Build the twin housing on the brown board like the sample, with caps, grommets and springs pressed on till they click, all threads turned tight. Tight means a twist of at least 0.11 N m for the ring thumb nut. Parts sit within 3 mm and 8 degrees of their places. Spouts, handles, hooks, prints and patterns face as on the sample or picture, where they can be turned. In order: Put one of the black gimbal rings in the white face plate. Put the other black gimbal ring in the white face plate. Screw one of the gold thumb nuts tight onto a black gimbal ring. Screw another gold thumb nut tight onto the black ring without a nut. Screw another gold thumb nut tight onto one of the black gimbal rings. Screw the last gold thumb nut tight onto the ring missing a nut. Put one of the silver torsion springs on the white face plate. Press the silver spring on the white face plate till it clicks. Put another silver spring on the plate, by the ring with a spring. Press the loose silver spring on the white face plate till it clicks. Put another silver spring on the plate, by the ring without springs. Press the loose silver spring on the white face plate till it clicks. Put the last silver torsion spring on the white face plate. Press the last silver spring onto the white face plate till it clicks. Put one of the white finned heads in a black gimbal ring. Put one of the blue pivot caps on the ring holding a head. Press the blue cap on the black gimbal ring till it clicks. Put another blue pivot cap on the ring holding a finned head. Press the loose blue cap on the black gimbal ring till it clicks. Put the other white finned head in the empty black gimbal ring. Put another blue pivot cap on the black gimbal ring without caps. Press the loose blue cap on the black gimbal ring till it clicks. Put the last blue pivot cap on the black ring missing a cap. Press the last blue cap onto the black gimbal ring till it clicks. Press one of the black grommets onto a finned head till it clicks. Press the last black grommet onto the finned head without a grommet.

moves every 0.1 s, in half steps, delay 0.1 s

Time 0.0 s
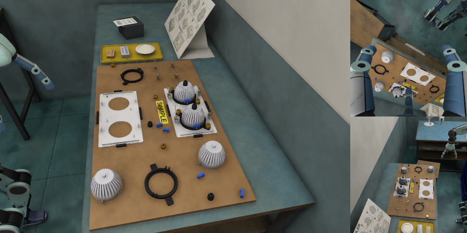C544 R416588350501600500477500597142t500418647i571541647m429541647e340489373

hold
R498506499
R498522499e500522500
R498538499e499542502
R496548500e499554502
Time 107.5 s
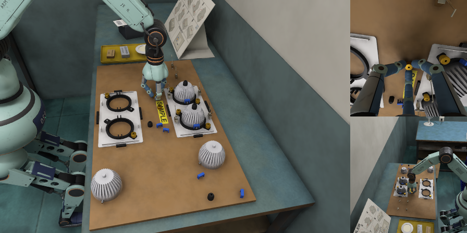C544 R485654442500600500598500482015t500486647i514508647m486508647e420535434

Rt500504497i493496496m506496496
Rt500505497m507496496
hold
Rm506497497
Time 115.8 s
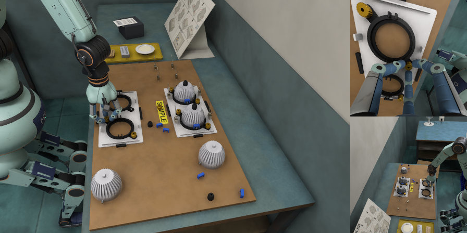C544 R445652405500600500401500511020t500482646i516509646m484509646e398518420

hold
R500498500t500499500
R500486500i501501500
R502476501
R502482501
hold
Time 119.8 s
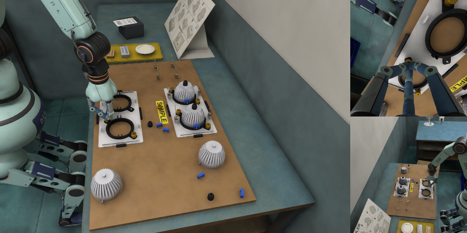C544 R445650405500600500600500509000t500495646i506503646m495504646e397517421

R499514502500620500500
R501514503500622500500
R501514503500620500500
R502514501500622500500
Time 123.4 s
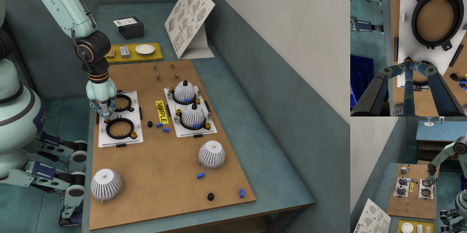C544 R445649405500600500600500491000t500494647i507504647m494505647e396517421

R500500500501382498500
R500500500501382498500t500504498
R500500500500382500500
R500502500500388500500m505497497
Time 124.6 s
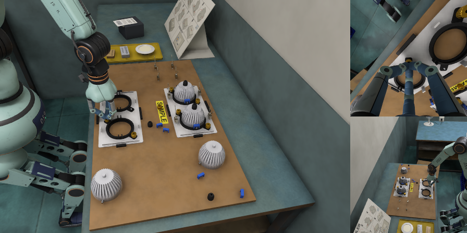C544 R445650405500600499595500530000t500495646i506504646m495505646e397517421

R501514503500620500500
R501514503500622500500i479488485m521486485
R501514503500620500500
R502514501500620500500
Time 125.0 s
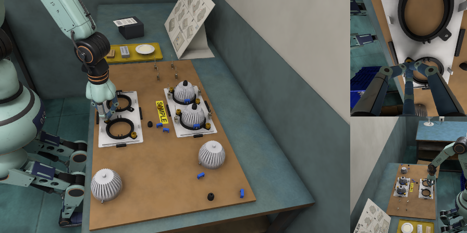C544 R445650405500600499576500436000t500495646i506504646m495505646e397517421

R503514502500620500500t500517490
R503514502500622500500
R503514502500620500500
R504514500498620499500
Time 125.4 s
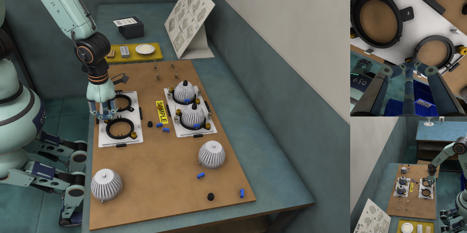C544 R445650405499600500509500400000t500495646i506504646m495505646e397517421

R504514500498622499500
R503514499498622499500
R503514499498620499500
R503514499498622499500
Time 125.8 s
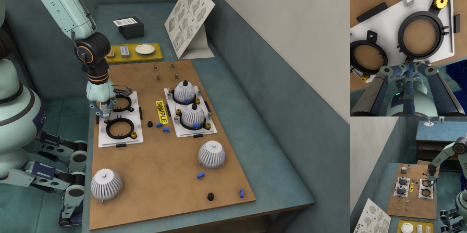C544 R445650405500600500421500439000t500495646i506504646m495505646e397517421

R504514498498622499500
R502514497500612500500
R502514497500570500500
hold
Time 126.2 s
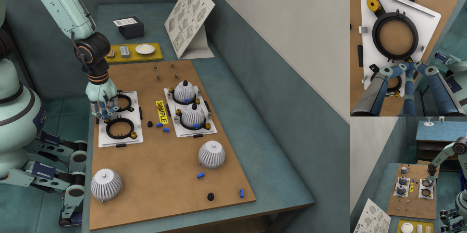C544 R445650405500600501400500506000t500495646i506504646m495505646e397517421

R501514498497506501500
hold
hold
R499504497
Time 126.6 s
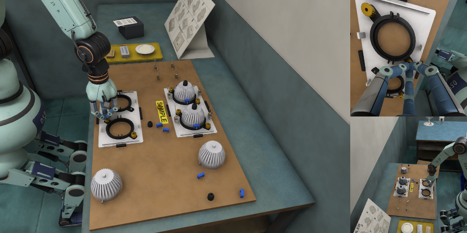C544 R445650406500600500401500511000t500495646i506504646m495505646e397517421

R499496497500494500500
R501494498500452500500
R501496498500406500500
R500498500500386500500
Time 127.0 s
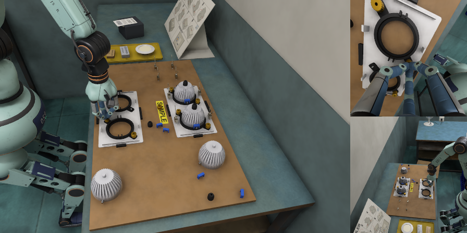C544 R445649405500600500401500485000t500495646i506504646m495504647e396517421

R500500500502384501500
R500500500502382501500
R500500500500380500500
R500500500501382498500t500515492i482489488m518488487
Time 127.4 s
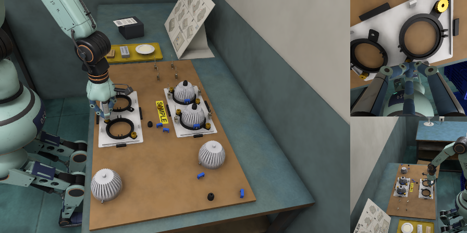C544 R445649405500600500449500414000t500495646i506504646m495504647e396517421

R500500500502382501500t500508496i490495495m509494494
R500500500502382501500t500504498i496498498m504497497
R500500500500380500500t500503498
R500500500500382500500m505497497
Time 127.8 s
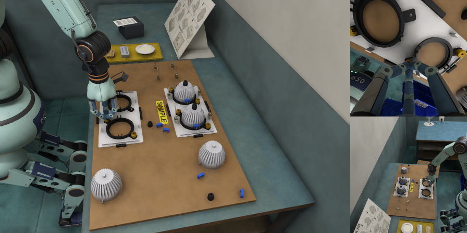C544 R445649405500600500535500406000t500494647i507504647m494505647e396517421

R500500500502382501500m505497497
R500502500502382501500
R500502500502382501500
R500500500500380500500
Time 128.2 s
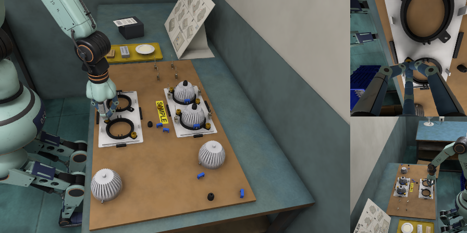C544 R445649405500600500595500469000t500494647i507504647m494505647e396517421

R500500500501382498500
R500500500502382501500
R500500500502380501500
R500500500500382500500
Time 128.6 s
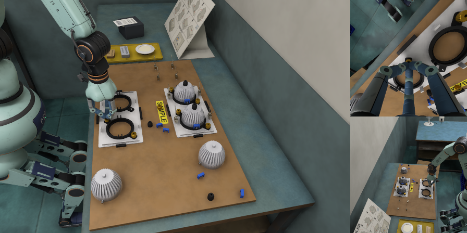C544 R445649405500600500577500564000t500494647i507504647m494505647e396517421

R500500500500382500500
R500500500500382500500
R500502500502390501500
R500510500502430501500
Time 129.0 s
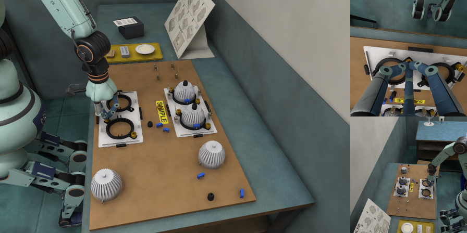C544 R445649405500600500510500600000t500494647i507504647m494505647e396517421

R500518500500484500500
R500514500498546499500
R500514500500596500500t500509495i488494493m512493493
R500514500500618500500t500515491i481489487m519488487
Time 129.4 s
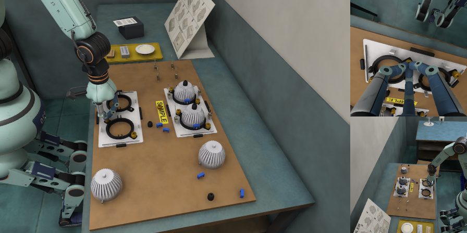C544 R445650405500600500514500599000t500494646i507504646m494505646e397517421

R500514500500622500500t500517490i479488485m521487485
R499514502500622500500
R499514502499622502500t500517491
R499514502499620502500
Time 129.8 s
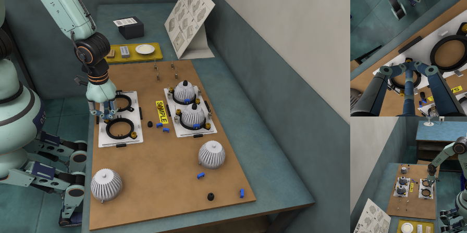C544 R445650405500600500591500541000t500495646i507504646m496505646e397517421

R499514502500622500500i479488486m520486486
R502514501500622500500
R502514501500620500500
R502514501500620500500t500517490m520486485
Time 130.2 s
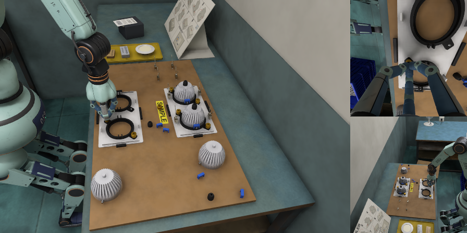C544 R445650405500600500593500464000t500495646i506503646m496504646e397517421

R502514501500620500500
R502514501500622500500
R502514501498622499500
R502514501498622499500
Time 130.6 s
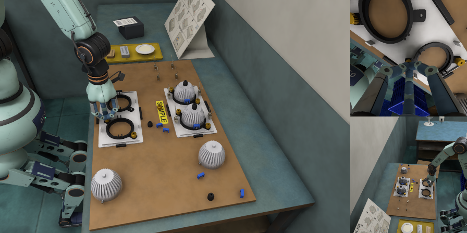C544 R445650405500600500520500402000t500495646i506503646m496504646e397517421

R502514501500622500500
R503514499500620500500
R503514499498620499500
R503514499497622501500
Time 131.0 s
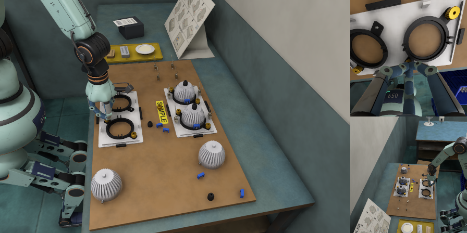C544 R445650405500600500445500416000t500495646i506504646m496505646e397517421

R503514499499622502500
R503514499500620500500
R501514498498612499500
R501514498498572499500
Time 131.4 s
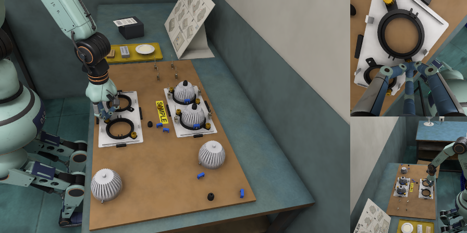C544 R445650405500600500401500489000t500495646i506504646m496505646e397517421

R501514498500528500500
hold
hold
R501504498499502502500
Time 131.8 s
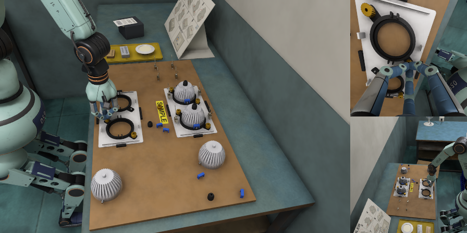C544 R445650405500600500401500511000t500495646i506504646m496505646e397517421

R501496498499494502500
R501494498500452500500
R500496500500408500500i479488485
R500498500500386500500
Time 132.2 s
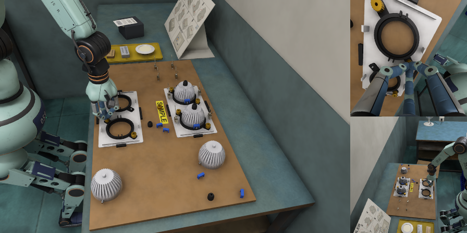C544 R445649405500600500403500475000t500495646i506504646m495504647e396517421

R500500500502382501500
R500500500502382501500
R500500500501380498500
R500500500501382498500t500515492i482490488m518488488
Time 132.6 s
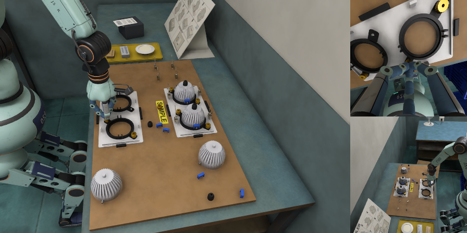C544 R445649405500600500459500409000t500495646i506504646m495504647e396517421

R500500500502382501500t500508496i490495494m509493494
R500500500502382501500t500504498i495498498m504497498
R500500500500380500500t500504498i495498498
R500500500500382500500
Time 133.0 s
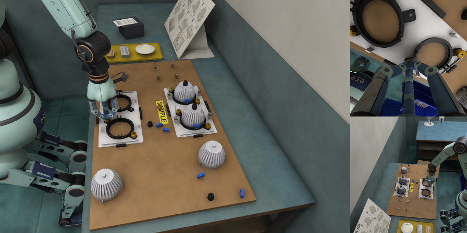C544 R445649405500600500536500407000t500494647i507504647m495505647e396517421

R500500500502382501500t500504498i495498497
R500502500502380501500
R500502500502382501500
R500500500500382500500
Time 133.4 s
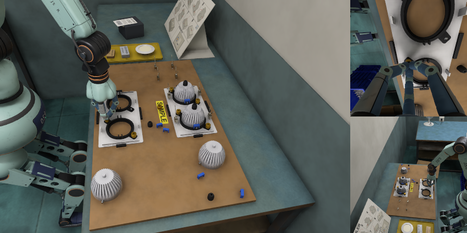C544 R445649405500600500595500469000t500494647i507504647m494505647e396517421

R500500500501382498500
R500500500502382501500
R500500500502382501500
R500500500500380500500m504497497
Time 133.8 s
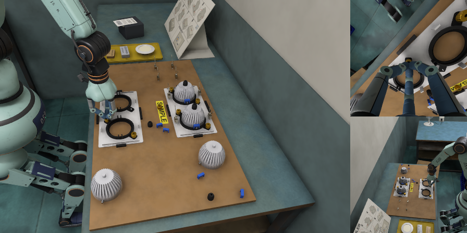C544 R445649405500600500577500564000t500494647i507504647m494505647e397517421

R500500500500382500500
R500500500500382500500
R500502500500390500500
R500510500500432500500
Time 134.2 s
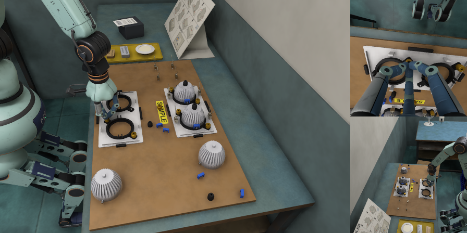C544 R445650405500600500500500600000t500494647i507505647m494505647e396517421

R500518500500484500500
R500516500500546500500t500506496i492496495m508495495
R500514500500594500500t500512493i484491490m515490490
R500514500500616500500t500517490i478488485m521487485
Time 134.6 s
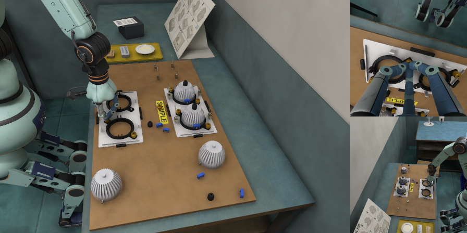C544 R445650405500600500515500599000t500494646i507504646m495505646e397517421

R500514500500620500500
R499514502500620500500m520486486
R499514502500622500500i479488486
R499514502502622501500t500517491
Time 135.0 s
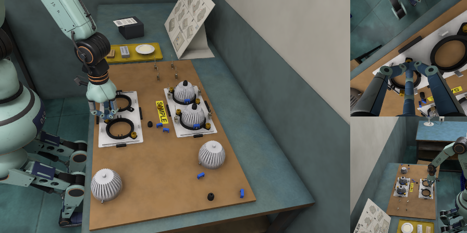C544 R445650405501600499586500551000t500495646i506503646m495505646e397517421

R499514502502620501500
R499514502500622500500m520486485
R501514503500622500500
R501514503500622500500
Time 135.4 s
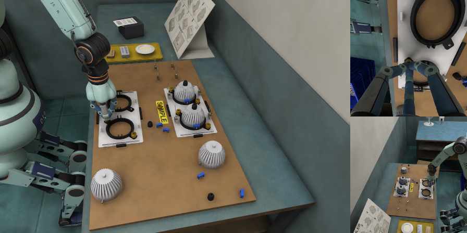C544 R445650405500600500594500465000t500495646i506504646m495505646e397517421

R501514503500620500500t500517490
R503514502500622500500
R503516502500620500500
R503518502500622500500
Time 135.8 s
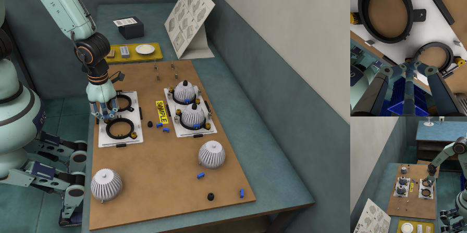C544 R445650405500600500531500405000t500495646i506503646m496505646e397517421

R502522501500622500500
R502524501500622500500
R502528501499622502500
R501530498499622502500
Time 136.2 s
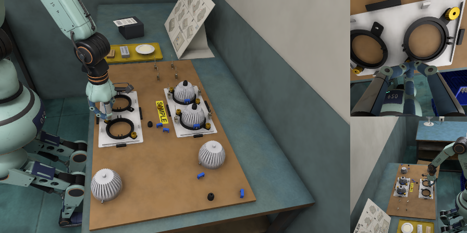C544 R445650405500600500445500416000t500496646i507503646m496506646e397517421

R501534498499622502500t500515492i480490488m518486488
R501534498499622502500i480490487m518485487
R500534500499614502500t500516491i479490486m518484486
R500534500500572500500i478490486
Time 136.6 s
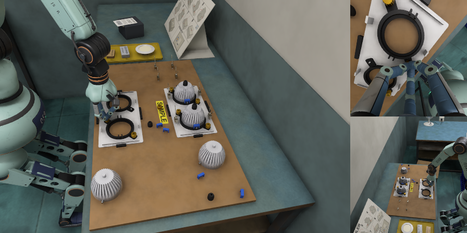C544 R445650405500600500401500489000t500496646i508502646m498508646e398517421

R500534500500530500500
hold
R500534500501502503500
hold
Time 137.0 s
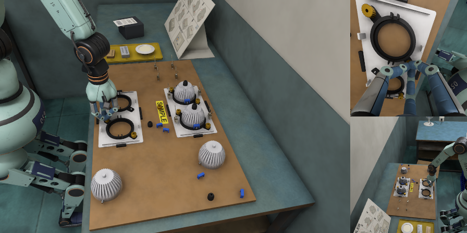C544 R445650405501600500401501511000t500496646i508502646m499508645e397517421

R498532499
R498524499t500508494i484494491m509488491
R498514499t500495499i498502498m496496498
R500502500t500486501i508507501m487504501
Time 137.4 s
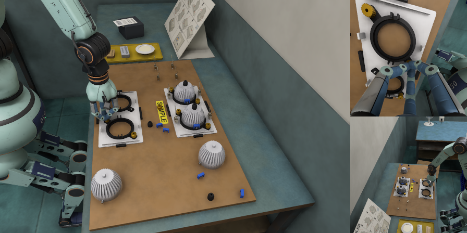C544 R445651405500600500401500510000t500496645i508502646m498507645e397517421

R500488500t500486501i509508501m486504501
R500486500m489503502
hold
hold
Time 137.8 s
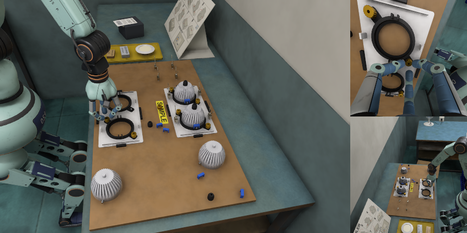C544 R445649405500600500401500511020t500481646i516509646m485510646e396517421

hold
hold
hold
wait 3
R500502500500450500500t500504500i496498500m504497500
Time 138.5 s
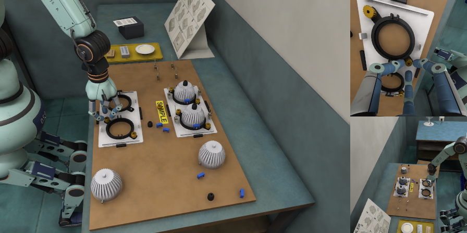C544 R445649405500600500401500511022t500481646i517510646m484509647e396516421

R501504498500402500500
R500504500500386500500i496498500m505497500
R500502500502384501500t500504500i496498500m505498500
R500500500502380501500t500504500i496498500m505498500
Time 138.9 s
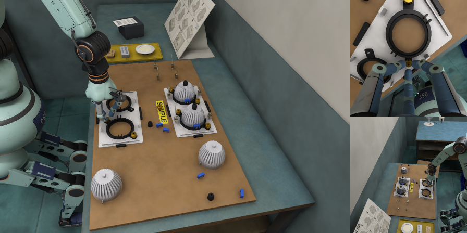C544 R445649405500600500417500445014t500485646i513508646m488507647e396517421

R500502500501390498500i496498500m505497499
R500502500501432498500t500504500i496497500m505497499
R500502500500476500500t500504501i496497500m505497500
R500504500t500504500i496497500
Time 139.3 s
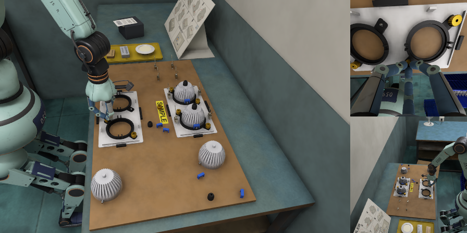C544 R445650405500600500466500406002t500490646i509505647m494504646e397517421

R500506500t500505500i495497500
R500514500t500502499i497499499m503499499
R500524500t500505498i494497497m506497497
R500532500i494497497m507497497
